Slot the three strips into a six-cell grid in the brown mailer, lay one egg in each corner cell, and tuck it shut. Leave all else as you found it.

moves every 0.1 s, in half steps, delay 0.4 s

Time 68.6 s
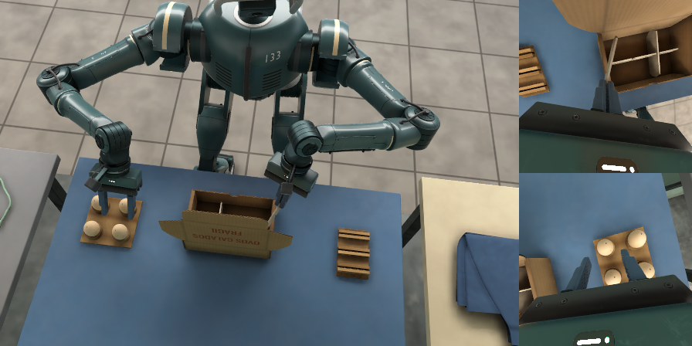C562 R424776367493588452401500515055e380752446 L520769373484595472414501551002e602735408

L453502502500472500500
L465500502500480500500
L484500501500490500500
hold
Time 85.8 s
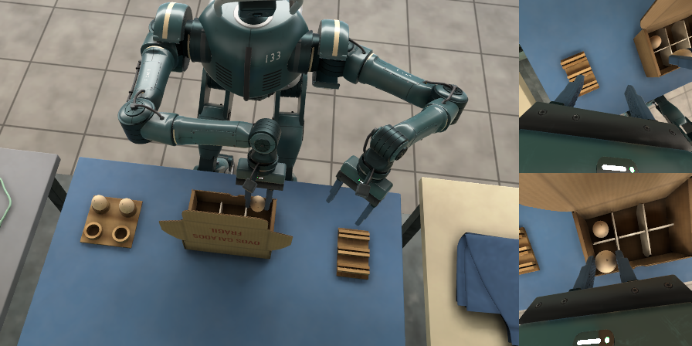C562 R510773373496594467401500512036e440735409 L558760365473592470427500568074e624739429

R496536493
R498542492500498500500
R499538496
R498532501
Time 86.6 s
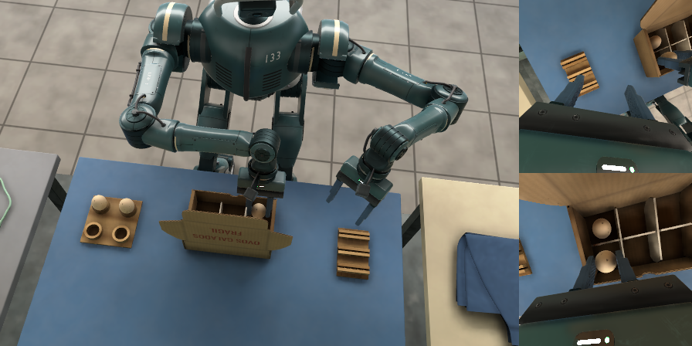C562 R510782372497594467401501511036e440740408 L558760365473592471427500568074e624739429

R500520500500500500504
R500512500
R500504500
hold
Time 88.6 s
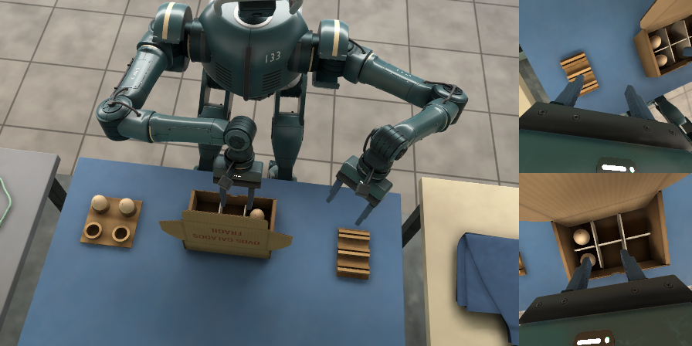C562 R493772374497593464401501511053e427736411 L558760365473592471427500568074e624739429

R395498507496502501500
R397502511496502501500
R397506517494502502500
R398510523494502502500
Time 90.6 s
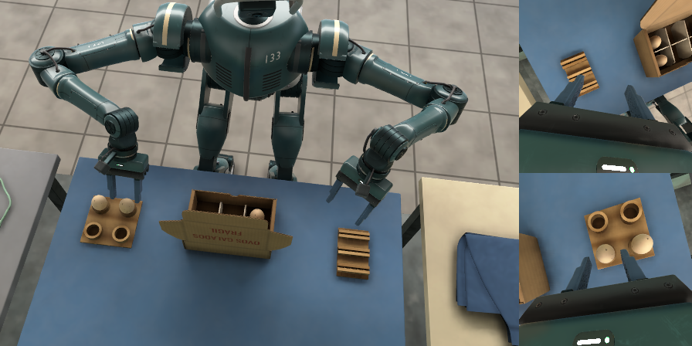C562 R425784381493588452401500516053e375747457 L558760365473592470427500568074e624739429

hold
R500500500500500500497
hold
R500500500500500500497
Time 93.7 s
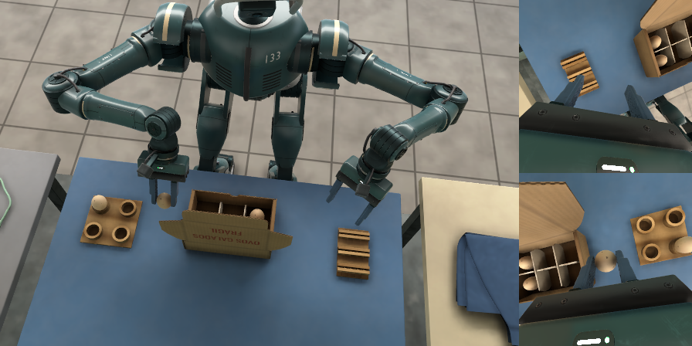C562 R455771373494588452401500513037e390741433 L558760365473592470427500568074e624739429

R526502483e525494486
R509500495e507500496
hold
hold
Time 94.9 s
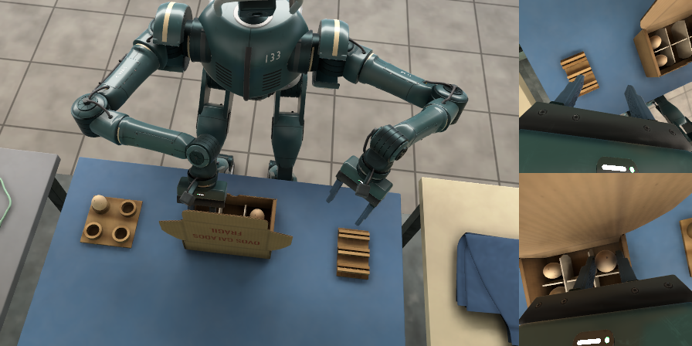C562 R475780361495588452401501511037e410742417 L558760365473592471427500568074e624739429

R501522502
R500520500500498500504
R500512500
hold
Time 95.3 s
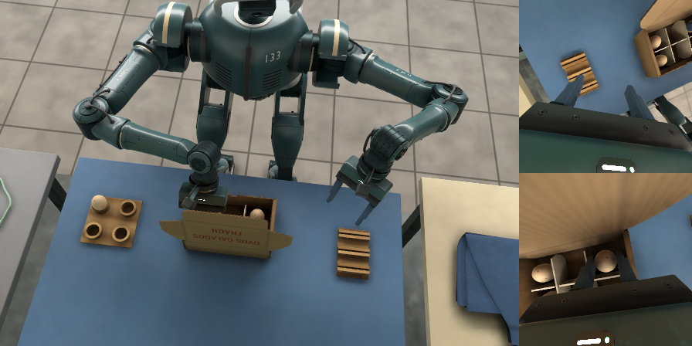C562 R475786361495587452401501511037e410746417 L558760365473592471427500568074e624739429

hold
hold
hold
hold
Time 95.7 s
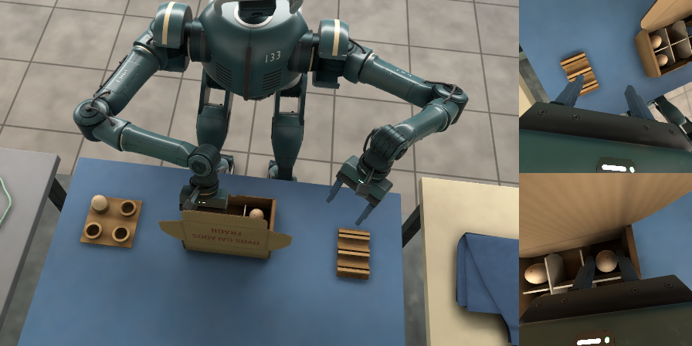C562 R475789361496587451401501510040e409748418 L558760365473592470427500568074e624739429

hold
hold
R498486501
R498466501
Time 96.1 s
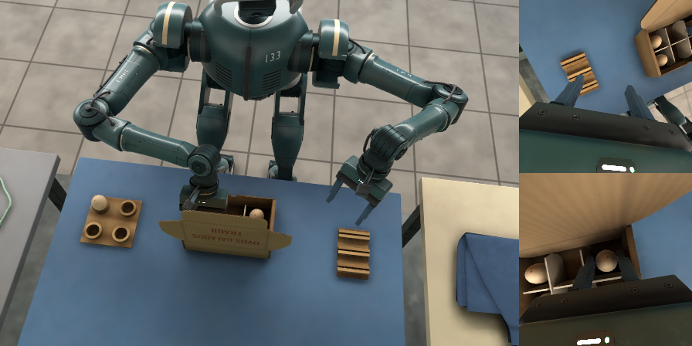C562 R475789361496587451401501510040e409748418 L558760365473592471427500568074e624739429

R501444502
R498436507500502500512
R473444521504504501500
R442456537506506500500
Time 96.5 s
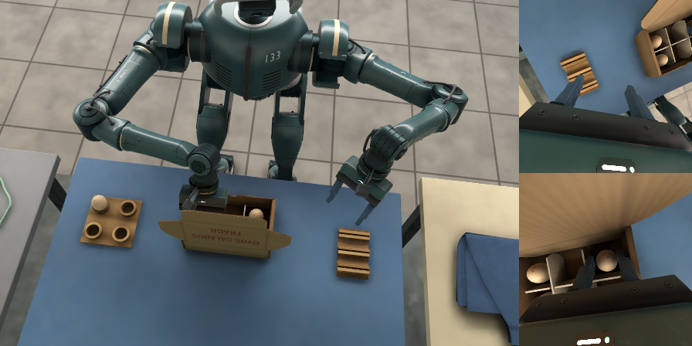C562 R475787361496588452400501510041e409747418 L558760365473592471427500568074e624739429

R422474545508506498500
R412490548508508498500
R407498545508508500500
R404502540508506500500
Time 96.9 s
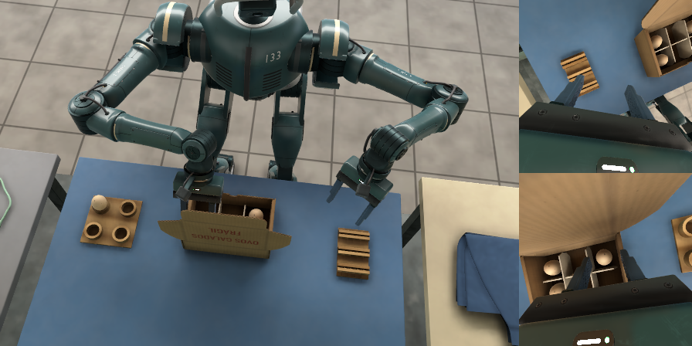C562 R471775364495588453401500512053e408742419 L558760365473592471427500568074e624739429

R403506532508506500500e440502569
R401508526508506500500
R400508523506506498500
R398508523506506498500
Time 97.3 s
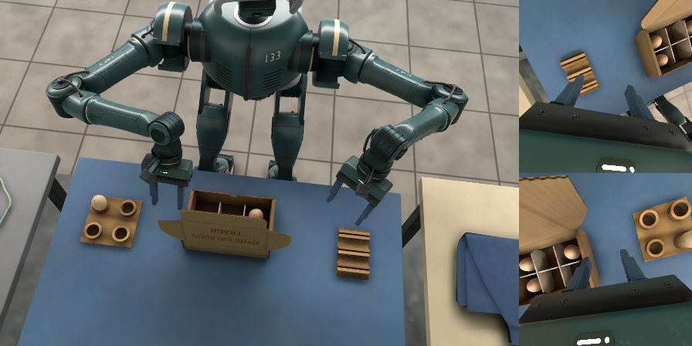C562 R451772374494591458401501517053e393741430 L558760365473592471427500568074e624739429

R400508523506506500500
R403508519504504501500
R421506516504504501500
R442504514
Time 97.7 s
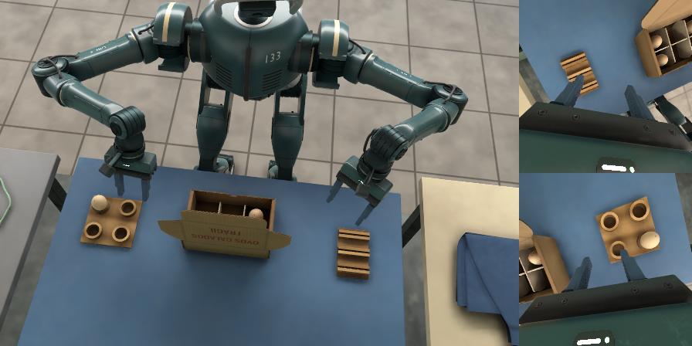C562 R429774380493593463402501521053e380743446 L558760365473592471427500568074e624739429

R471502507
R490502501
hold
hold
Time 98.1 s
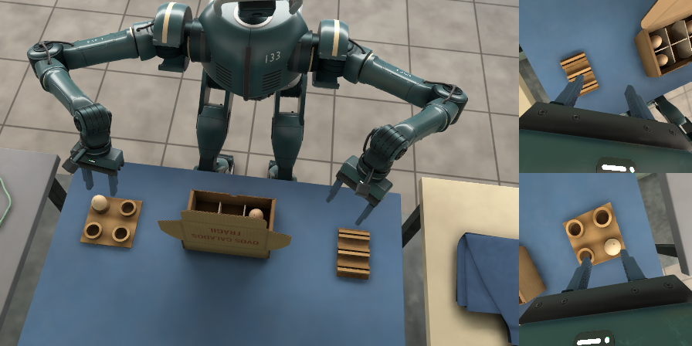C562 R410775384492594467403501525053e374745460 L558760365473592470427500568074e624739429

R500518494
R498538488
R497546484
R497542484
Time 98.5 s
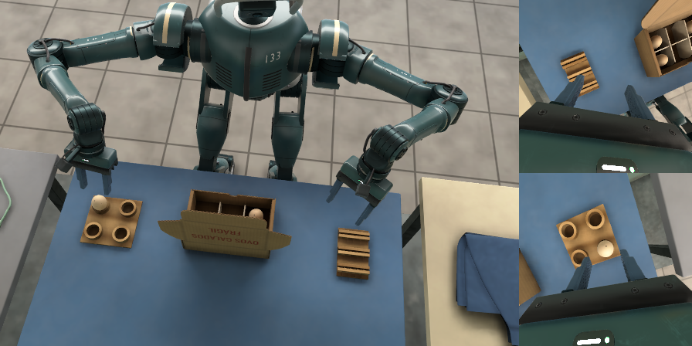C562 R408776384492594467403500525053e373745463 L558760365473592471427500568074e624739429

R498538486
R497532490
R498518494
hold
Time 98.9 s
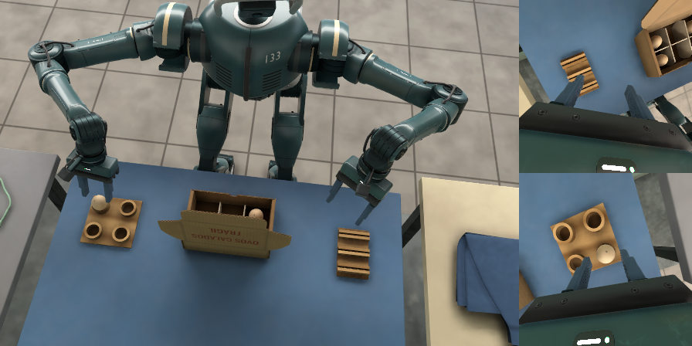C562 R407782382492594467403500525053e373747462 L558760365473592471427500568074e624739429

R500500500
R500500500502500499497
hold
R500500500
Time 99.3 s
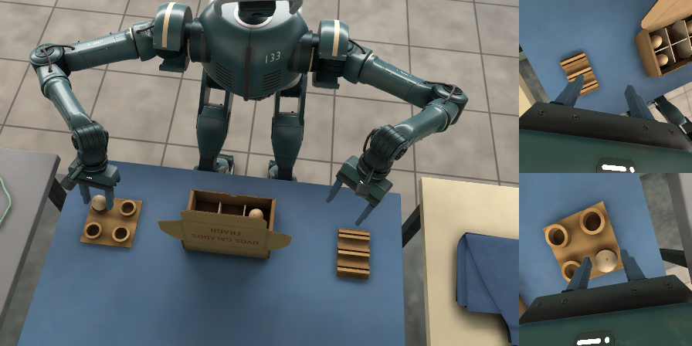C562 R407789380492594467403500525053e373749462 L558760365473592471427500568074e624739429

R500502500498500501497
hold
R500500500500502500497
hold
R500500500500500500497
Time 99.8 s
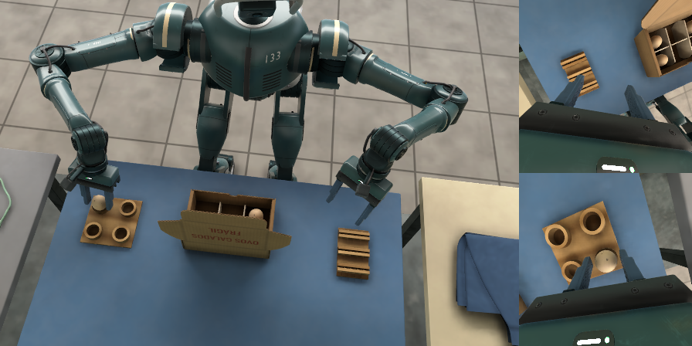C562 R407789380492594468403500525050e373749461 L558760365473592471427500568074e624739429

hold
R500500500500500500497
hold
R500500500500500500497
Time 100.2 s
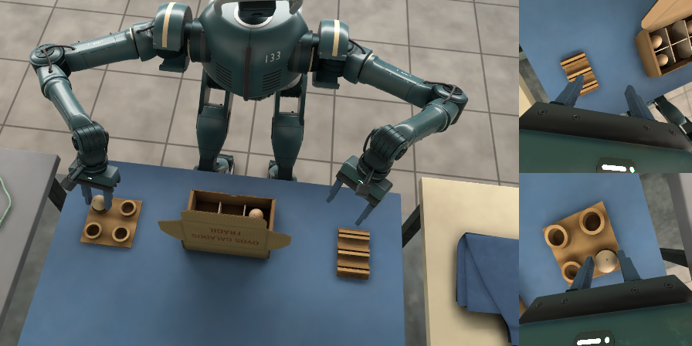C562 R407789380492594467403500526044e373749461 L558760365473592471427500568074e624739429

hold
hold
hold
hold
R500482500e499488498
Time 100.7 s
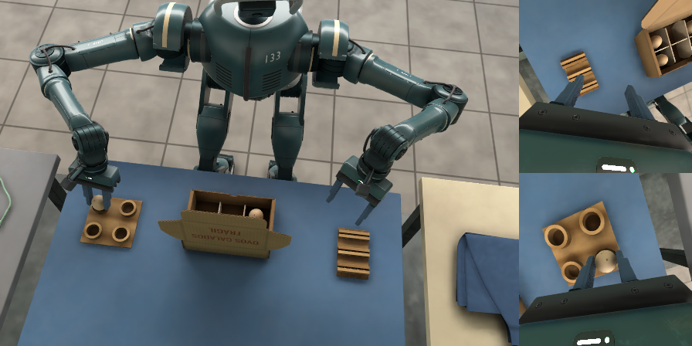C562 R407789380492594467403500526036e373749461 L558760365473592471427500568074e624739429

R500462500
R502440499
R508428500
R537436499500498500500
R571456499500494500500
R592478499500494500500
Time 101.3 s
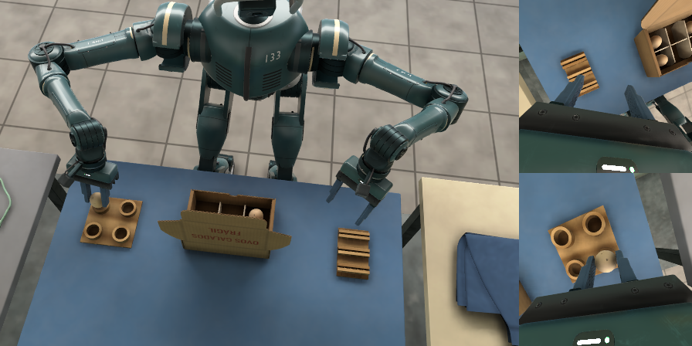C562 R407784380492594467403500525036e373747461 L558760365473592470427500568074e624739429

R598492499500494500500e527486446
R598496499500494500500
R599498501500494500500
R600500498499494498500
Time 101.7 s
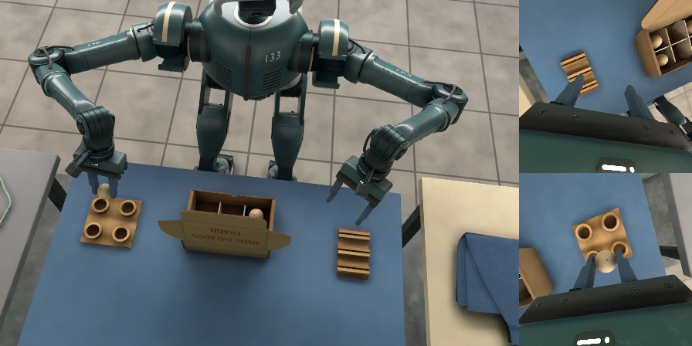C562 R418772380493594467403500523036e376744455 L558760365473592471427500568074e624739429

R599500496499492498500
R599502496500492500500
R599504495500494500500
R598506491500494500500
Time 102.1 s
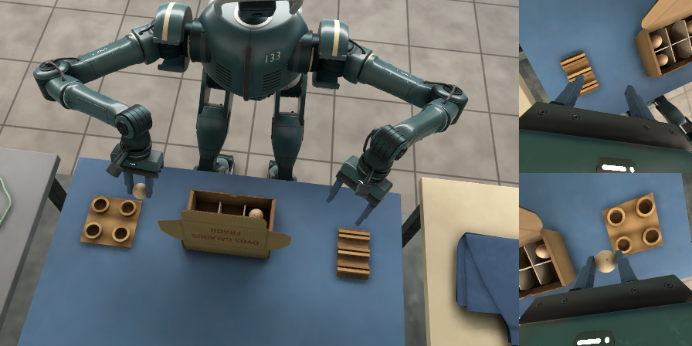C562 R440771380494594467402500518036e383741442 L558760365473592471427500568074e624739429

R593506490e564486451
R577506491499496498500e557490461
R555504494e538494476
R529502497e521498487
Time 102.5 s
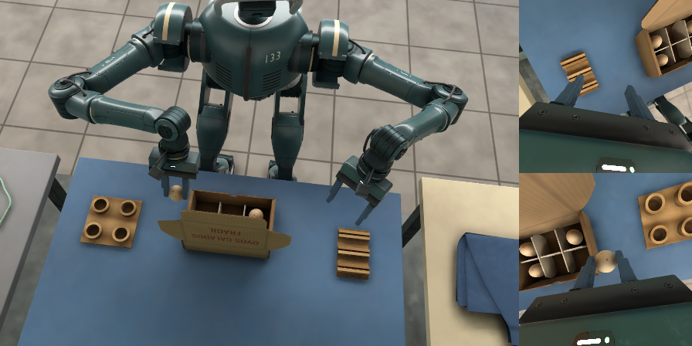C562 R462771379496594466401500513036e396739428 L558760365473592471427500568074e624739429

R508500500500498500500
hold
hold
R498518494
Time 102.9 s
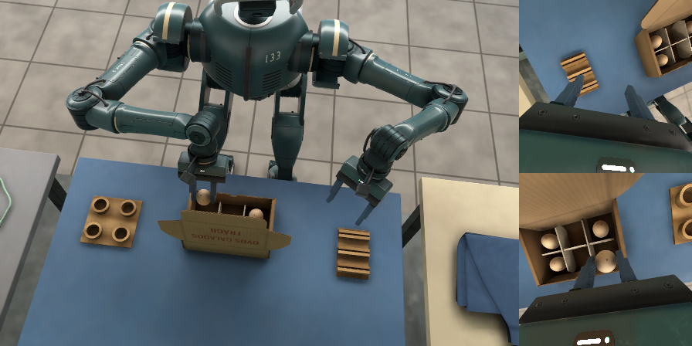C562 R477773377497594466401501511036e408737419 L558760365473592470427500568074e624739429

R497536490
R496542493
R497538497
R499532498
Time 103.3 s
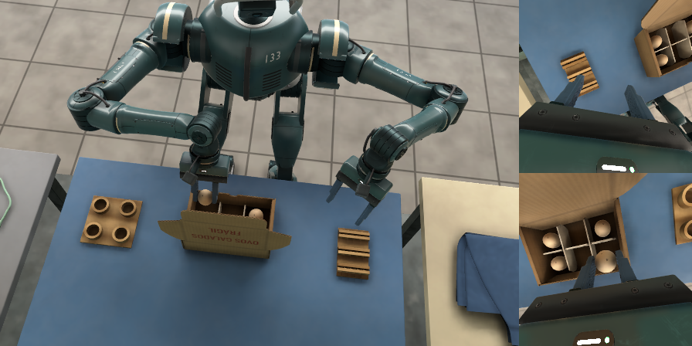C562 R477773377497594466401501510036e409737418 L558760365473592471427500568074e624739429

R502528499
R503524501
R501522502
R500522500
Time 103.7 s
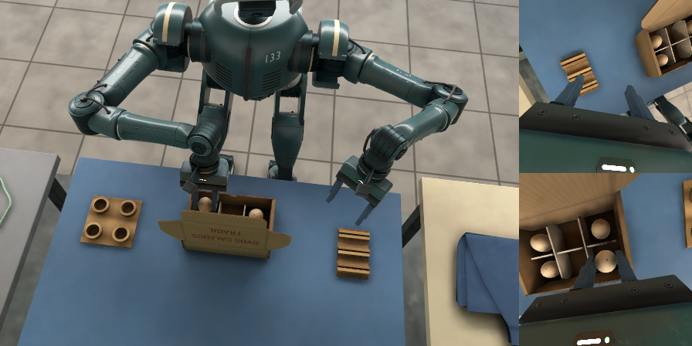C562 R476782376497594466401501510036e408742418 L558760365473592471427500568074e624739429

R500520500501500502504
R500512500
R500504500
hold
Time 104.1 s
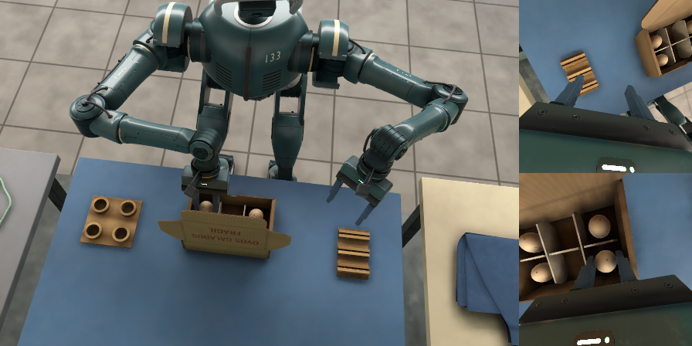C562 R477787376497594466401501510036e408745418 L558760365473592471427500568074e624739429

hold
hold
hold
hold
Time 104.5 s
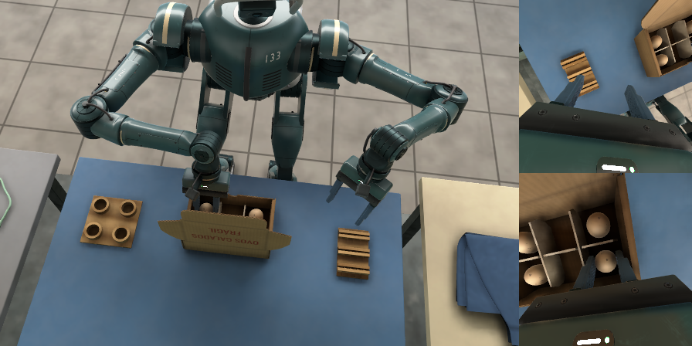C562 R477789376496594467401500510036e408746418 L558760365473592471427500568074e624739429

hold
hold
R500482500
R500460500 L497498499
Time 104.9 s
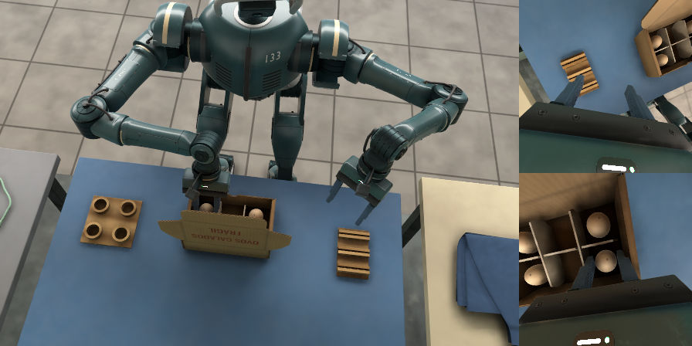C562 R477789376496594467401500510040e408746418 L558760365473592471427500568074e624739429

R501442502 L489490493499510503500
R499434504499498498497 L479482486497520505500
R490436501497488497500 L469476480496528508500
R480444498495476497497 L464470478496534508500
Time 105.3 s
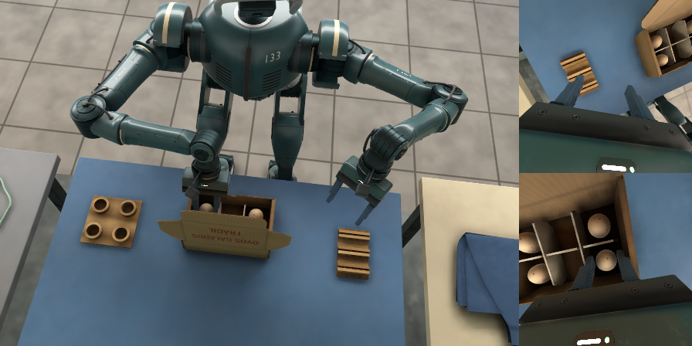C562 R477787376496594467401500510040e408745418 L558760365473592471427500568074e624739429

R475458495494470495500 L462470478497536509500
R475470493494466494497 L464470478497534509500
R474474491492464496500 L464470478495534510500
R475474493492464496497 L464470478495536510500
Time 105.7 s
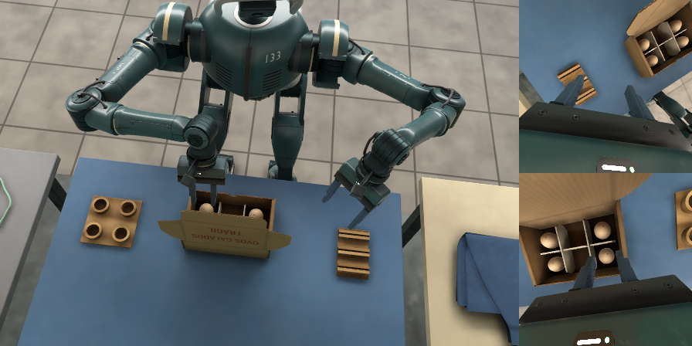C562 R475773376500594465400501504034e407739419 L553756361464590474439499579074e622738425

R475474493494464494500 L464470478496536508500
R473474494494466494500 L464470478496534508500
R473474494494466495500 L464468480497534509500
R475474495494464495500 L464468480497534509500
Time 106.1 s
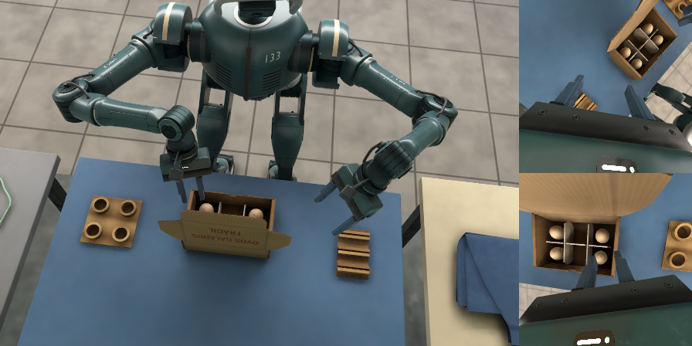C562 R470766374513591461403504478028e399739425 L544749356452586483463497593074e615737418

R474474496494464494500 L458470480496534508500
R473474494492464494497 L446472481494532508500
R473474494492464494500 L424478492495524506500
R477476493494464495500 L404488502499514503500
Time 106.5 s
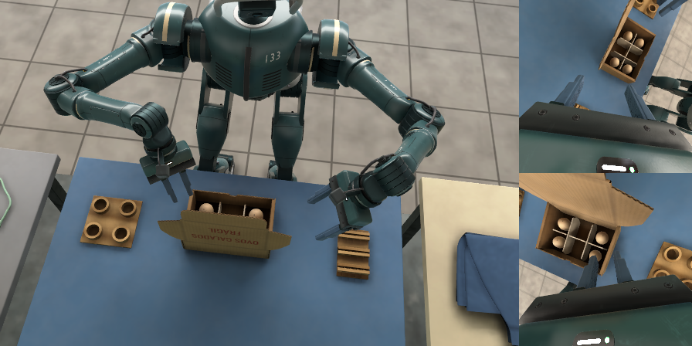C562 R464760373527589463412507452028e392741431 L536742352443582496490497599074e605735410

R481478487494466495500 L395494507
R488480481492466496500 L397498511
R496482472492464494500 L397498513e446486489
R502484466492464494500 L395500514e441484491
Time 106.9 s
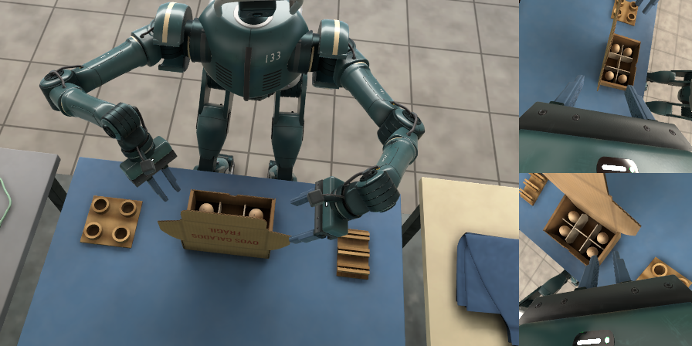C562 R458754372542585467429508430025e388743436 L522737349440579507511500599074e590731403

R505486461492464496500 L397500511
R507486460492464496500 L401500512501500502500
R505484461494466495500 L418498511
R503486463494468495500 L439500506
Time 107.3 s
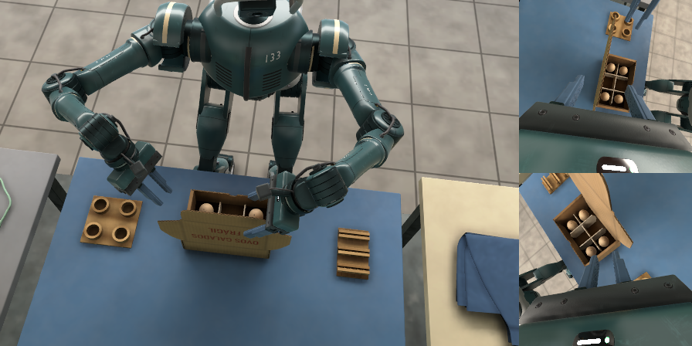C562 R456749367553581476451506413025e389743434 L499737352440580507512500599074e577728399

R505490469494472495500 L470500503
R503494476495478497500 L492500500
R503494489
R501498497498498501500
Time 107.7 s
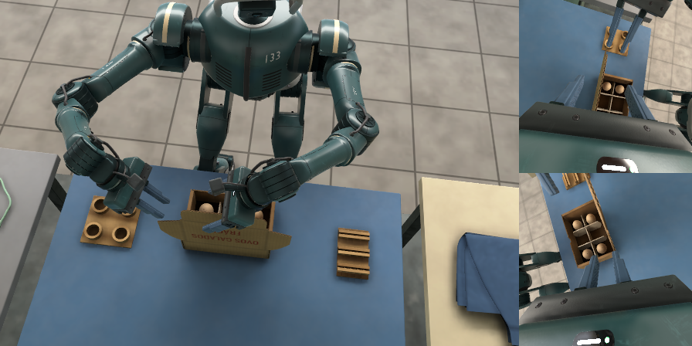C562 R457746358561578487476503403025e397742426 L479737355439579508512500599074e562726398

hold
L500500500
R504504499
R517520495
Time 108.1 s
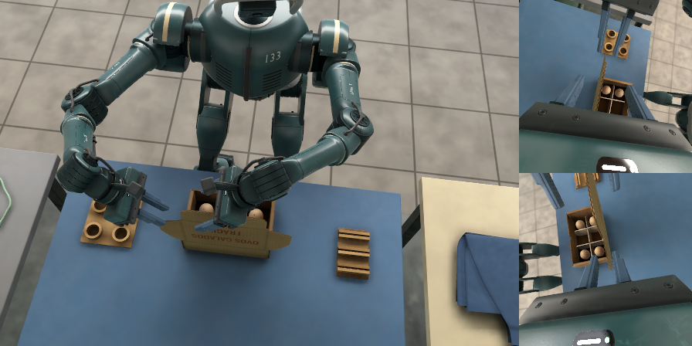C562 R458745354564576494489501401025e405740421 L477737355439579508512500599074e559725398

R533538492502500499500
R542548493
R542550495
R539546496
